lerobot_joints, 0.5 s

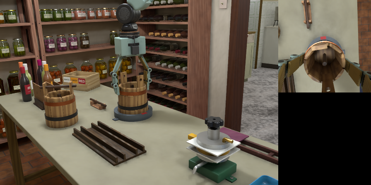R joints -13 53 80 0 47 41, 926 203 906, 0 0 -100, -47 -88 0, 135. Torso joints 153. Base. Camera 173 1146 1243, 58 -76 -28, -80 -59 -4
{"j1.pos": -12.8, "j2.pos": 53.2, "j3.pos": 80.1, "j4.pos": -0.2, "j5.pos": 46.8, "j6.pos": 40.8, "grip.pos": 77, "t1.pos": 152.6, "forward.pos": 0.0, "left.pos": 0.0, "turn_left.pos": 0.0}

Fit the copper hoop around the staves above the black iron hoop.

{"j1.pos": -12.8, "j2.pos": 53.7, "j3.pos": 80.4, "j4.pos": -0.1, "j5.pos": 45.7, "j6.pos": 0.9, "grip.pos": 71, "t1.pos": 152.3, "forward.pos": 0.1, "left.pos": 0.0, "turn_left.pos": 0.0}
